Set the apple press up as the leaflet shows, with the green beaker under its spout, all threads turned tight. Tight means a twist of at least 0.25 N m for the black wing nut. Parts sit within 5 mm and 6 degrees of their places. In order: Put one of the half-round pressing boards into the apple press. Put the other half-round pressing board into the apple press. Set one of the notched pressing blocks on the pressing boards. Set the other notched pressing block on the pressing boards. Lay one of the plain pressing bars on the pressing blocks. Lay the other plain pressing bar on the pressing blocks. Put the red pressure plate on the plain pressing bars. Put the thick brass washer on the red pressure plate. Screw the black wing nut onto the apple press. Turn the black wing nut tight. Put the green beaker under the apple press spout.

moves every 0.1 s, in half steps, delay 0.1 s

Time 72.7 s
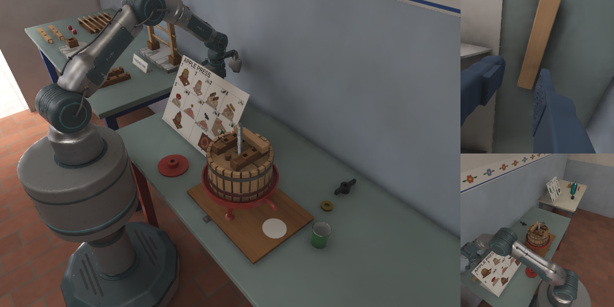C541 R475708584500600499583500556038e422588528

hold
hold
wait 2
R501498496
hold
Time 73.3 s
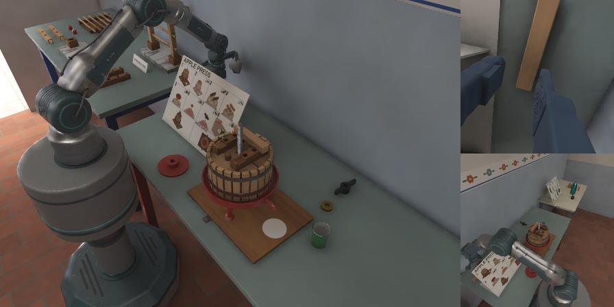C541 R475708584500600500583500556038e422588528

hold
hold
R501514498
R504532498502502501500
R506550499
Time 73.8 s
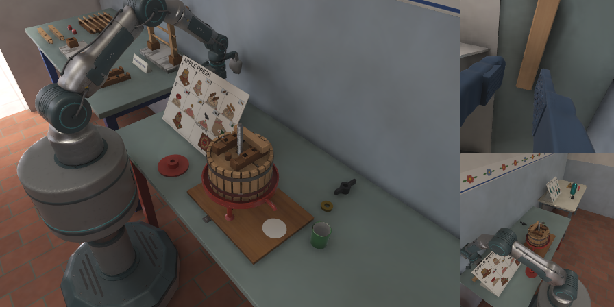C541 R475709584500600500583500556038e423588528

R504550498
R499540497
R495524497
R497508498
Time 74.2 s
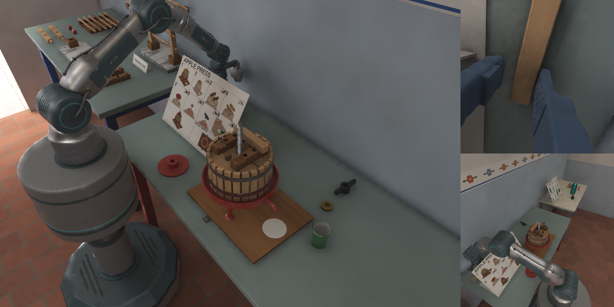C541 R476720584500600500583500555038e425595530

hold
hold
R499498497500500500462
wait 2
R498496499
hold
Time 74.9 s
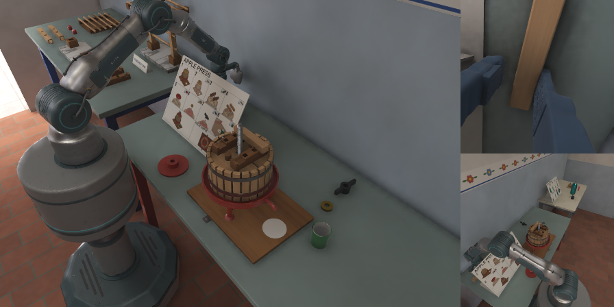C541 R476721584500600500583500555038e426595530

hold
hold
hold
hold
